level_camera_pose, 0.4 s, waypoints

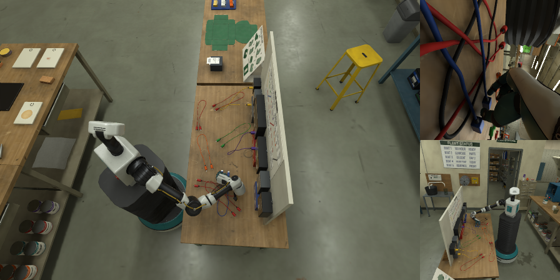R 10 1548 535, 0 64 77, -100 0 0, 16, tips 14 25 124, 15 69 126, 7 43 74, -10 40 66, -21 39 60. Base. Camera 1562, -4 88 47, 100 5 0
R503887384500564577400500500016t500500500i500500500m500500500r500500500l500500500 B500500500

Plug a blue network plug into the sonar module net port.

R503887384500564576400499500004t501508500i501490500
